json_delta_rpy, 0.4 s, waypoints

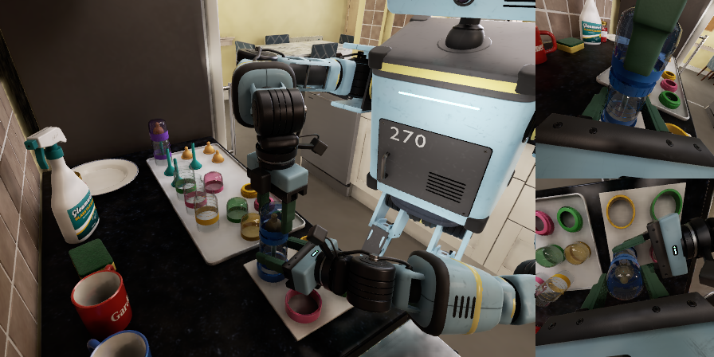R 538 -105 147, 0 0 -100, 10 99 0, 56. L 539 -107 66, 8 -96 -26, -100 -8 1, 55. Base. Camera 881 215 516, -61 -60 -52, -71 71 1

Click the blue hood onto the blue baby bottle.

{"right": {"position": {"x": 0.4, "y": -0.3, "z": -5.2}, "rotation": {"roll": -0.1, "pitch": 0.1, "yaw": 0.0}, "grip": 0.42}, "left": {"position": {"x": 0.1, "y": 0.0, "z": 0.3}, "grip": 0.46}}
